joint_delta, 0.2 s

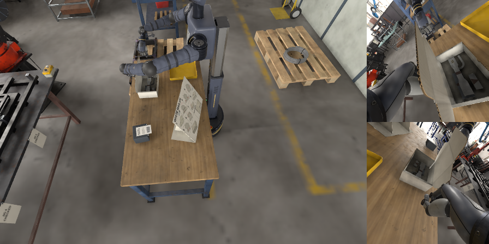R joints 40 51 -50 85 93 -65 -60, 520 -252 138, -1 0 -100, 24 97 0, 0, tips 35 65 102, 20 42 63, 5 40 64, -10 38 59, -22 38 55. L joints 91 26 -119 72 -43 39 118, 593 76 192, 0 1 -100, -14 99 1, 0, tips 34 -65 101, 20 -42 63, 5 -41 64, -10 -37 59, -22 -38 54. Torso joints 823. Base. Camera 185 1219 1280, 2 -53 -85, -100 6 -6

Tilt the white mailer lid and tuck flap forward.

R499500500501497503500500t500501500r500500500l501500500 L521541469594477451531500t500500500i500500500m500500500r500500500l500501501
